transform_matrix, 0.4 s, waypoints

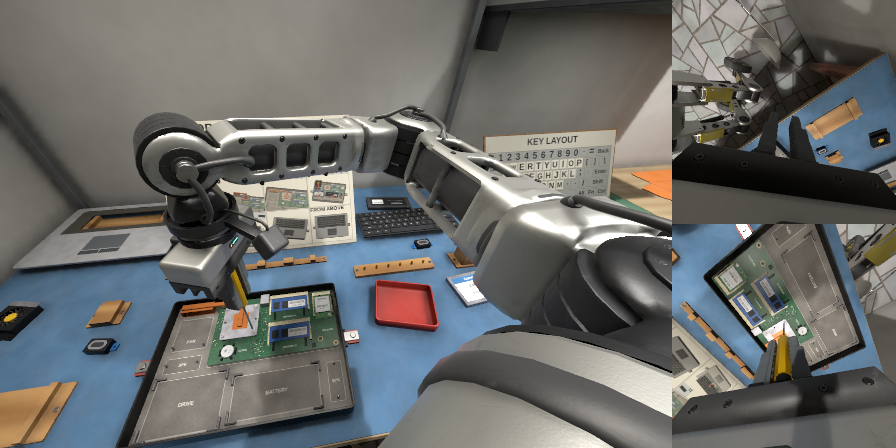R 358 -76 126, 0 0 -100, -66 76 0, 16. L 289 289 196, 0 0 -100, 99 16 0, 16. Base. Head -39 39. Camera 107 -54 423, 60 -49 -63, -63 -78 0
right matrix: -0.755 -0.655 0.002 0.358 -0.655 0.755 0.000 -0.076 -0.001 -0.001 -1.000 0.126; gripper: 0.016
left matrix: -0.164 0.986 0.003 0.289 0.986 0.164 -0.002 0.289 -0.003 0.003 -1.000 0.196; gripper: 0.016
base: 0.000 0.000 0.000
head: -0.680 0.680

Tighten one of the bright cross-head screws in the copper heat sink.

right matrix: -0.924 -0.383 0.003 0.356 -0.383 0.924 -0.001 -0.075 -0.002 -0.002 -1.000 0.118; gripper: 0.000
left matrix: -0.164 0.986 0.003 0.288 0.986 0.164 -0.002 0.288 -0.002 0.003 -1.000 0.196
head: -0.677 0.680
